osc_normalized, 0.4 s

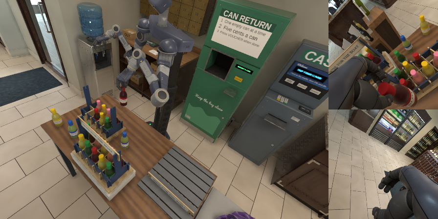R 424 -409 345, 24 0 -97, 97 -3 24, 38, tips 15 20 124, 24 73 125, 7 74 125, -10 40 66, -21 39 60. L 376 214 358, 0 0 -100, -94 -35 0, 19, tips 16 -27 124, 24 -61 125, 6 -61 124, -10 -43 56, -22 -42 51. Base. Camera 592 1086 1013, -41 -61 -67, -89 42 15

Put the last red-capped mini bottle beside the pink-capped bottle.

[-0.003, -0.010, -0.002, 0.000, 0.000, 0.000, 0.19, 0.000, 0.000, 0.000, 0.000, 0.000, 0.000, 0.000, 0.000, 0.000, 0.000, 0.000, 0.000, 0.000, 0.000, 0.000, -0.003, -0.010, 0.003, 0.000, 0.000, 0.000, 0.91, 0.000, 0.000, 0.000, 0.000, 0.000, 0.000, 0.000, 0.000, 0.000, 0.000, 0.000, 0.000, 0.000, 0.000, 0.000, 0.344, -0.543, -0.267]
